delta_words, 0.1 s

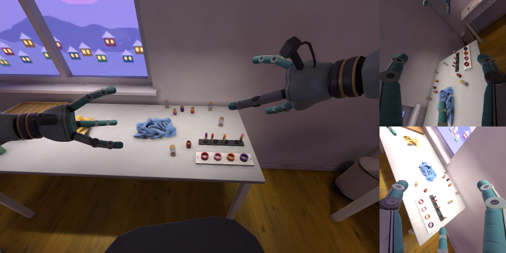R 167 167 340, -49 50 72, 78 -11 61, 142, tips 0 -82 147, 71 41 147, -71 41 147. L -215 245 328, 86 23 45, 36 35 -87, 142, tips 0 82 147, 71 -41 147, -71 -41 147. Base. Camera 585, 0 63 77, 100 0 0

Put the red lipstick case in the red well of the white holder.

Rt500501500i499500500m501500500
